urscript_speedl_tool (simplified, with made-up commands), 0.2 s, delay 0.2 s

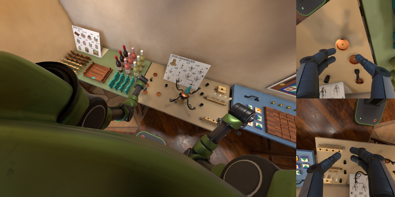R 509 686 127, -3 100 1, -98 -3 18, 22, tips 0 -20 146, 12 19 146, -12 19 146. L -56 927 560, 15 99 4, -59 6 80, 47, tips 0 33 145, 12 -32 146, -12 -32 146. Base. Camera 1828, 0 91 42, 100 0 0

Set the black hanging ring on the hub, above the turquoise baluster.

right: speedl(in_tool([0.000, 0.000, 0.000, 0.00, 0.00, 0.00]), a=5)
right: rq_move(210)
right: set_thumb([0.000, 0.000, 0.000])
right: set_index([0.000, 0.000, 0.000])
right: set_middle([0.000, 0.000, 0.000])
left: speedl(in_tool([0.000, 0.000, 0.000, 0.00, 0.00, 0.00]), a=5)
left: rq_move(158)
left: set_thumb([0.000, 0.000, 0.000])
left: set_index([0.000, 0.000, 0.000])
left: set_middle([0.000, 0.000, 0.000])
set_base([0.000, 0.000, 0.00])
